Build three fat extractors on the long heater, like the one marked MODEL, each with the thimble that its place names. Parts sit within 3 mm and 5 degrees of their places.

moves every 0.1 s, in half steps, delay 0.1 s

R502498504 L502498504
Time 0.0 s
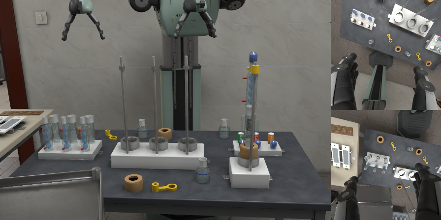C518 R418535616499600500598501518126t500425645i523574647m500574647r477574647e409446690 L529536619500600500402500481126t500576645i523426647m500426647r477426647e588448667

Ri500503499r500503499
Ri500511495r500511495
Ri500517491r500517491
Ri500519489r500519489
Ri500516489r500516489
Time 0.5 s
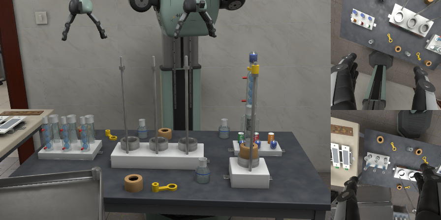C518 R418535616499600500598501518126t500425645i523586641m500574647r477586641e409446690 L529536619500600500402500481126t500576645i523426647m500426647r477426647e588448667

Ri500512491r500512491
Ri500508493r500508493
Ri500505496r500505496
hold
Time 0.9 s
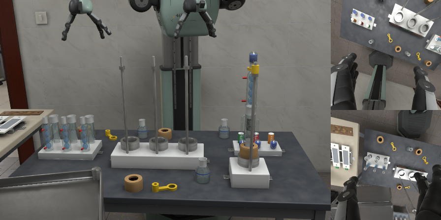C518 R418535616499600500598501518126t500424645i523601630m500574647r477601630e409446690 L529536619500600500402500481126t500576645i523426647m500426647r477426647e588448667

Li500498499r500498499
Li500490495r500490495
Li500486493r500486493
Li500480489r500480489
Li500485491r500485491
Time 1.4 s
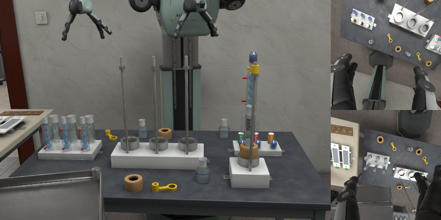C518 R418535616499600500598501518126t500424645i523603629m500574647r477603629e409446690 L529536619500600500402500481126t500576645i523415641m500426647r477415641e588448667

Li500487491r500487491
Li500491493r500491493
hold
hold
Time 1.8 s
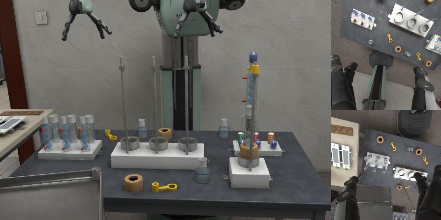C518 R418535616499600500598501518126t500424645i523603629m500574647r477603629e409446690 L529536619500600500402500481126t500576645i523398630m500426647r477398630e588448667

B503499497
B512498489
B523495478
B533492468
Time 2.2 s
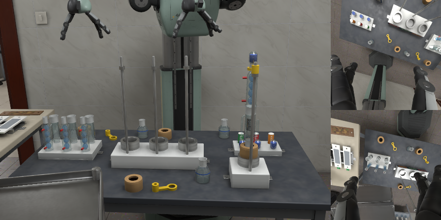C518 R415534616499600500599501516126t500424645i523603629m500574647r477603629e408446689 L527536617500600500401500483126t500576645i523398630m500426647r477398630e587448664

B541490461
B547489456
B550488453
B547488454
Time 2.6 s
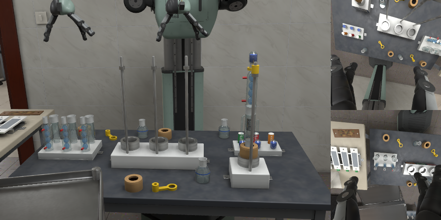C518 R399535610499600501600501504126t500424645i523603629m500574647r477603629e402446685 L510537597500600500400500495126t500576645i523398630m500426647r477398630e576448640

B544489457
B537492464
B528494473
B516496484
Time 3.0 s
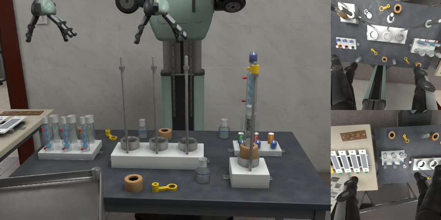C518 R382535608500600501600500492126t500424645i523603629m500574647r477603629e394446683 L491537582500600500400500507126t500576645i523398630m500426647r477398630e562448615

hold
hold
hold
hold
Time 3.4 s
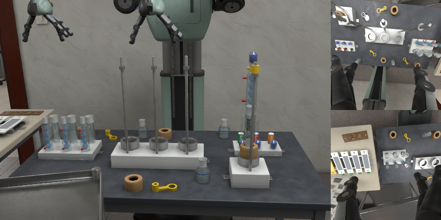C518 R381535609499600500599501490126t500424645i523603629m500574647r477603629e393446683 L489536581500600500400500509126t500576645i523398630m500426647r477398630e559448610

L499504494
hold
hold
hold
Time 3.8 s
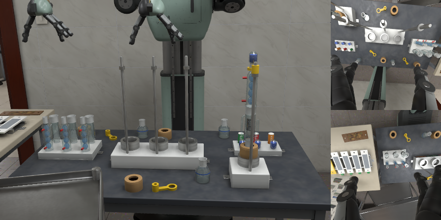C518 R380535608500600501599501490126t500424645i523603629m500574647r477603629e393446681 L489537580500600500400500509126t500576645i523398630m500426647r477398630e558448610

hold
hold
hold
R499502502
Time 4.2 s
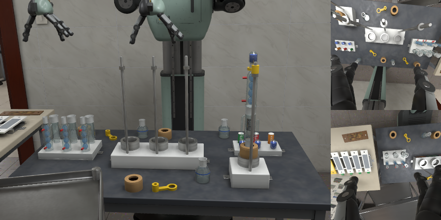C518 R381535609499600500599501490126t500424645i523603629m500574647r477603629e393446682 L489536580500600500400500509126t500576645i523398630m500426647r477398630e558448610

R497506508498498499500
R493514517498496496500
R490522525497496493500
R488530528496494492500
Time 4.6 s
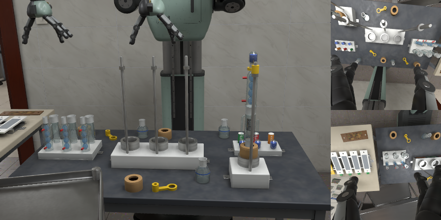C518 R379538610502600500600498492126t500424645i523603629m500574647r477603629e391447684 L489537580500600500400500509126t500576645i523398630m500426647r477398630e558448610

R490540529494490491500e467544531
R495552528493488488500e463556533
R504564529492484487500e461566532
R516574526493480485500e462572530
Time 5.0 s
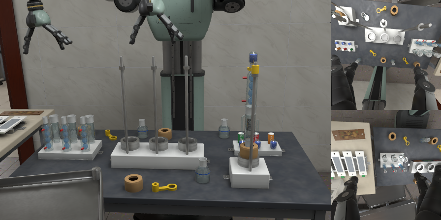C518 R377548616510599496599490500126t500424645i523603629m500574647r477603629e385456691 L489536580500600500400500509126t500576645i523398630m500426647r477398630e558448610

R530580520491476484500e463582523
R545586512490472483500e464592514
R564588502488466482500e467598502
R582588493487460484500e472604488
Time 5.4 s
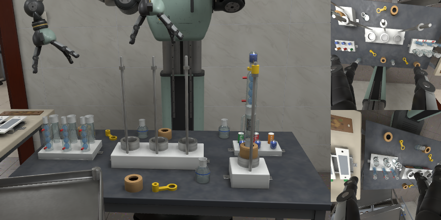C518 R385566620524597492595478520126t500424645i523603629m500574647r477603629e377474697 L489536580500600500400500509126t500576645i523398630m500426647r477398630e558448610

R599584483485456483500e475606480
R616576475482450483500e480608465
R627566470480446486500e489600449
R635554469479442488500e495588436
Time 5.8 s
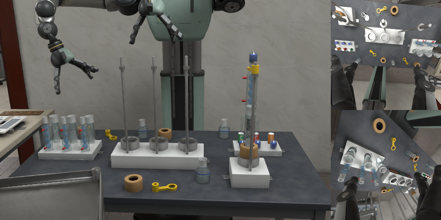C518 R407585615539592493579471555126t500424645i523603629m500574647r477603629e371496693 L489536580500600500400500509126t500576645i523398630m500426647r477398630e558448610

R638542471478440490500e503582425
R638530471477440491500e510566415
R635522476476440496500e515552414
R622510484477442499500e521540413
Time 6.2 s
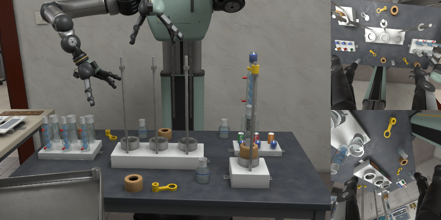C518 R437594608548588498543478587126t500424645i523603629m500574647r477603629e372513677 L489537580500600500400500509126t500576645i523398630m500426647r477398630e558448610

R613506490476442500500e524528415
R601502494477444501500e526518419
R588500499479448503500e529504418
R573500504479454505500e529500430
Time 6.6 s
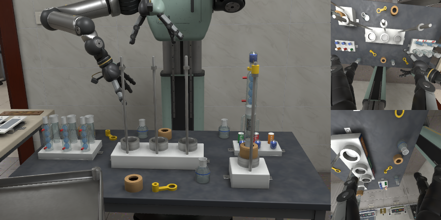C518 R460595606547588504502494600126t500424645i523603629m500574647r477603629e377520659 L489536580500600500400500509126t500576645i523398630m500426647r477398630e558448610

R560498505481458506500e527496439
R547498506487466505500e523490448
R537498506489472505500e522494457
R525498505491478503500e515492471
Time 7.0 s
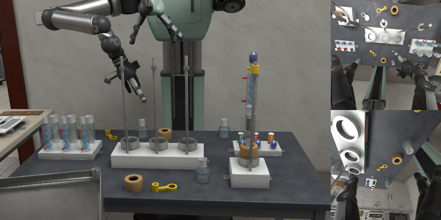C518 R472596607542591506472506596126t500424645i523603629m500574647r477603629e383518645 L489537580500600500400500509126t500576645i523398630m500426647r477398630e558448610

R517498504493486503500
hold
R505498503500498500500
hold
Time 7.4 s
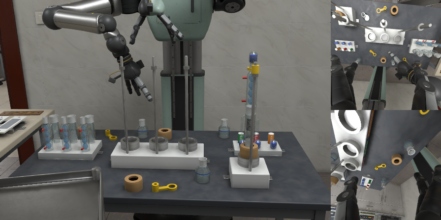C518 R475596607540591507464509593126t500424645i523603629m500574647r477603629e386517641 L489536580500600500400500509126t500576645i523398630m500426647r477398630e558448610

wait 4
R503498502
hold
hold
R502498504t500501500m500499500 L510506507t500499500m500501500
R501500506t500504500m500496500 L519514515t500496500m500505500
R499504509t500508500m500492500 L534528525503498499500t500492500m500508500
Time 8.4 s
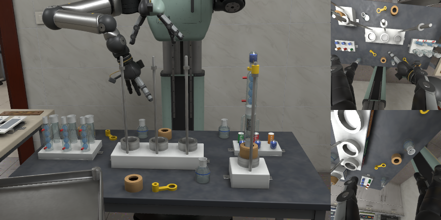C518 R475595607540591507463509593126t500425645i523603629m500573647r477603629e386517641 L489537581500600500400500509126t500575645i523398630m500426647r477398630e559448610

R498508513t500510500m500491500 L545540533504494501500t500490500m500510500
R497512515t500511500m500490500 L557552541509490501500t500489500m500510500
R496516517500498500500t500509500m500490500 L564558544514486500500t500491500m500510500
R495518521503498499500t500507499m500489499 L568562546517480500500t500493500m500510500
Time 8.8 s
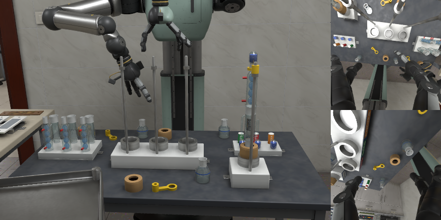C518 R474597609540591507463509593109t500435646i523603629m500563647r477603629e385518642 L498546587500600504400500505109t500565645i523398630m500438647r477398630e568452605

R493522524504498498500t500506499m500489499 L566562545520476499500t500494500m500511500
R491526530505498496500t500506500m500489500 L568562546523476501500t500494499m500511500
R490526532507498497500t500507500m500490500 L567562543522476503500t500493499m500511500
R492528533507496497500t500508500m500489500 L570564543522476503500t500493499m500511500
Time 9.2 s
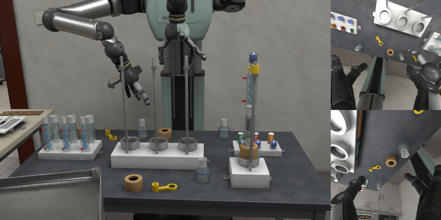C518 R472603614541591510462507592088t500443645i523603629m500549646r477603629e383520646 L512560597498598518401500488088t500557646i523398630m500451647r477398630e584463598

R492530533506496499500t500509500m500489500 L571566541524476504500t500492500m500511500e582560493
R493528532504496498500t500509499m500488500 L569564540523476506500t500491500m500512500
R496524531505496496500t500509500m500488500 L568564539520476506500t500491500m500512500
R496522531507498497500t500509500m500495500 L569566537520476509500t500491500m500505500
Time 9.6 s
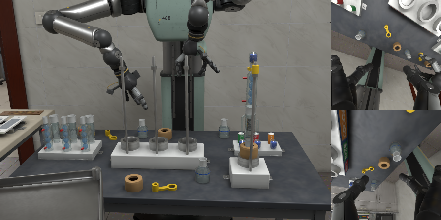C518 R470609621543589515459504591067t500452645i523603629m500536646r477603629e382523650 L527574607490594534405500470067t500549645i523398630m500464647r477398630e602476597

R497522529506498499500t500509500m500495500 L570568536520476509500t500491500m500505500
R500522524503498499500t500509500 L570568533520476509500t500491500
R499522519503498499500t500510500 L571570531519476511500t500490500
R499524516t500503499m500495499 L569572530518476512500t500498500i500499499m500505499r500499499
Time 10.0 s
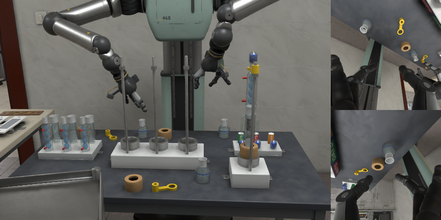C518 R470614627544588519458501591049t500462645i523603629m500529647r477603629e381525652 L541589615476586545412500453049t500539645i523398630m500471647r477398630e622491603

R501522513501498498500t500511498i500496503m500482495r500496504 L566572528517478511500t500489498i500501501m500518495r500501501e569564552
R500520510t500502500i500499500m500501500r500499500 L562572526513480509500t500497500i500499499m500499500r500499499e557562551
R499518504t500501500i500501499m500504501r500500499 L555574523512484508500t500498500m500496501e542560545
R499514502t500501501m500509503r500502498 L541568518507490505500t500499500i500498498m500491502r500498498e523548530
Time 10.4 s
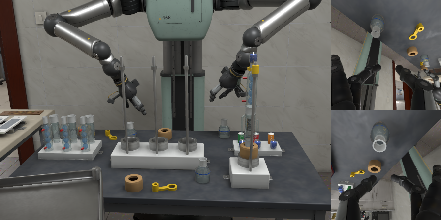C518 R469619630544587521457500590031t500470644i523600631m500518644r477601631e382527653 L556605621461578550421500439031t500531644i523399631m500482645r477399631e638505615

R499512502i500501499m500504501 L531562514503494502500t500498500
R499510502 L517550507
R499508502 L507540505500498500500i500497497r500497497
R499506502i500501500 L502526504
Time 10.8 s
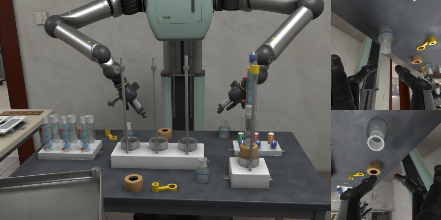C518 R469622630544587521456500590039t500470645i523602629m500527647r477603629e382528652 L563619624457574551424500435039t500530645i523399631m500473647r477399631e641513619

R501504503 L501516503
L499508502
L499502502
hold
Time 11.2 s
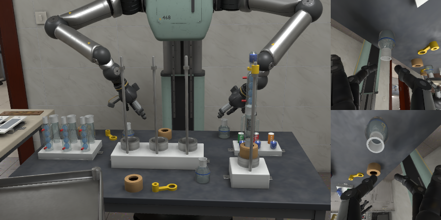C518 R469623630544587521457500590039t500471645i523603628m500527647r477603629e382529652 L563623624456574551425500434038t500529645i523399631m500473647r477399631e640516618

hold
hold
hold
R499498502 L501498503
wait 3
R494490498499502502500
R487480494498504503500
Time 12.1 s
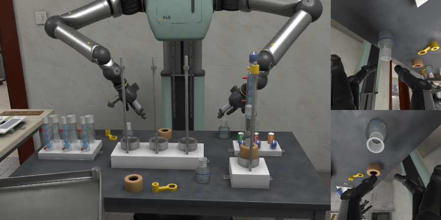C518 R469623630544587521457500590039t500471645i523603629m500527647r477603629e382528653 L563623624456575550425500434038t500529645i523399631m500473647r477399631e640516618

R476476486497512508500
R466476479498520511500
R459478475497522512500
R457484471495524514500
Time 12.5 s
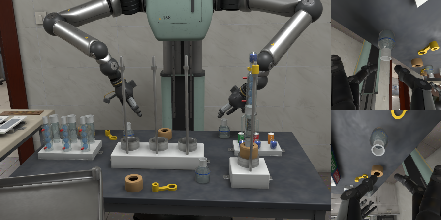C518 R464619627541590516464500593039t500471645i523603629m500527647r477603629e380525655 L563623624456575550425500434038t500529645i523399631m500473647r477399631e640516618

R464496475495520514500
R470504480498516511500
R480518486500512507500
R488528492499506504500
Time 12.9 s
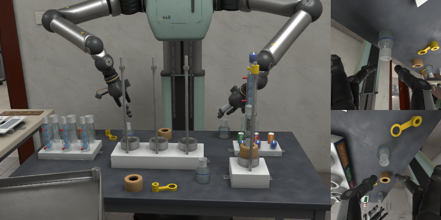C518 R456618621534594508479500598039t500471645i523603629m500527647r477603629e378522658 L563623624456575550425500434038t500529645i523399631m500473647r477399631e640516618

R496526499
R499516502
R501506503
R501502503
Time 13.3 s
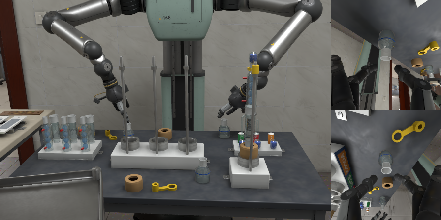C518 R454623620533594507482499598039t500471645i523603629m500527647r477603629e379524658 L563623624457575550425500434038t500529645i523399631m500473647r477399631e640516618

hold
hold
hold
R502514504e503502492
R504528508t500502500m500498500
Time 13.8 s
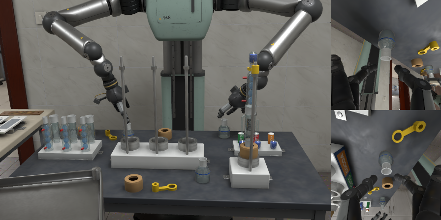C518 R454623620533594507481499598039t500471645i523603629m500527647r477603629e379524658 L563623624456575550425500434038t500529645i523399631m500473647r477399631e640516618

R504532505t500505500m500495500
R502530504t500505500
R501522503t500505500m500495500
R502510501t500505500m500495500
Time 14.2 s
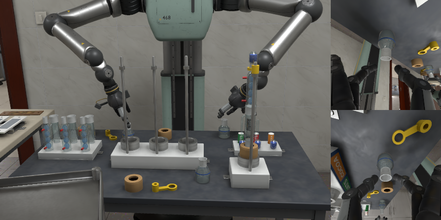C518 R455630621533594507481499598032t500474645i523603629m500524647r477603629e380527656 L563623624456575550425500434038t500529645i523399631m500473647r477399631e640516618

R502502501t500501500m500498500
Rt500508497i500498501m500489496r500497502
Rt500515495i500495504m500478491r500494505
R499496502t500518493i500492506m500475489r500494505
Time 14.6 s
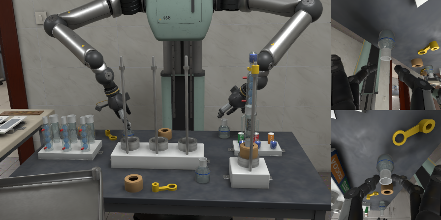C518 R455631621533594507481499598023t500478645i523602630m500519646r477602629e380527656 L563623624456575550425500434038t500529645i523399631m500473647r477399631e640516618

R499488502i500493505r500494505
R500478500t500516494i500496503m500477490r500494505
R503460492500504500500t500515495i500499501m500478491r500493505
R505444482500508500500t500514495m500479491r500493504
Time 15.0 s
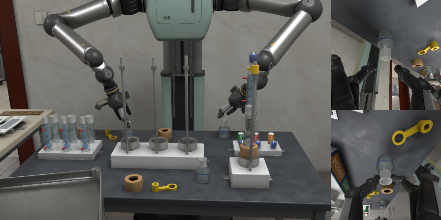C518 R455629621533594507481499598019t500480644i523589640m500517645r477595635e380526656 L563623624456575550425500434038t500529645i523399631m500473647r477399631e640516618

R508436467500516500500i500501499m500479492r500493504
R510436456500526500500t500513495m500480492r500493504
R512438450500532500500m500481492r500493504
R513438446500536500500t500512496i500497502m500481493r500493504
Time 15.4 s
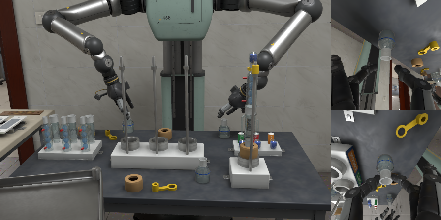C518 R456617614533594502494500600020t500480644i523589640m500518646r477586641e379522655 L563623624456575550425500434038t500529645i523399631m500473647r477399631e640516618

R514442444500536500500t500511496i500495503m500482493r500494503
R514446444500536500500i500496502
R513448439500536500500e513482463
R512452436500534500500i500498501m500483493
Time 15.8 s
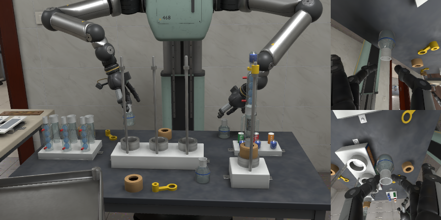C518 R459604601532594493521500598020t500480644i523585642m500518646r477579645e380520651 L563623624456575550425500434038t500529645i523399631m500473647r477399631e640516618

R511464435500534500500i500497502
R509478434500534500500t500510497i500496502
R506494434500530500500i500498501
R505510440500524500500
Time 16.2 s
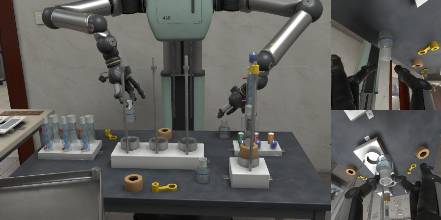C518 R462597586530594485546500589020t500480644i523582644m500518646r477578645e384517642 L563623624456575550425500434038t500529645i523399631m500473647r477399631e640516618

R502524451500518500500i500499500m500484494
R502530462497512501500
R501530477497506501500
R500528493i500498501
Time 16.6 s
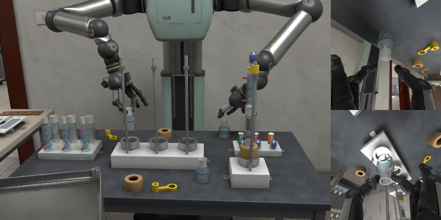C518 R462601574527594481558500581020t500480644i523580644m500518646r477578645e389520636 L563623624456575550425500434038t500529645i523399631m500473647r477399631e640516618

R500520500
R499512502
Rm500485495
R501502503
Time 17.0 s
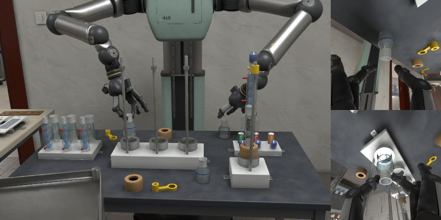C518 R462606573527594481559500581020t500480644i523578645m500518646r477578645e390523636 L563623624456575550425500434038t500529645i523399631m500473647r477399631e640516618

hold
Rt500509497
Rm500486495
Rt500508497m500487495
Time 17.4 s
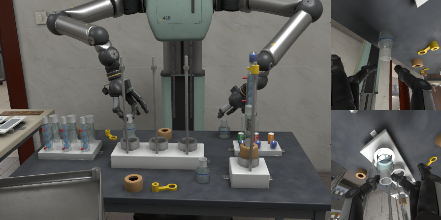C518 R462607573527594480559500581020t500480644i523578645m500518646r477578645e390523636 L563623624456575550425500434038t500529645i523399631m500473647r477399631e640516618

R499498502
R498504499503500499500t500507498m500488496
R498510496
R498516499503500499500
R499524502
